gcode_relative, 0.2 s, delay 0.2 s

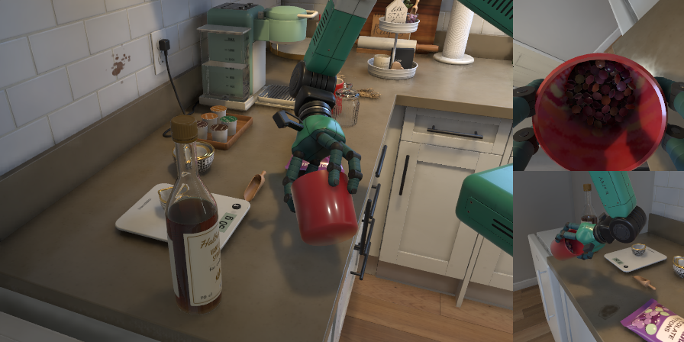R 281 331 1040, -82 38 -44, 57 37 -74, 77, tips 19 -46 146, 18 48 146, -18 48 146, -18 -46 146. Camera -212 669 1419, 79 -36 -49, -41 -91 0

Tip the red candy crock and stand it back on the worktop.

G91 G1 X0.5 Y-0.1 Z1.2 A-2.3 B5.9 C-2.6 S62.6
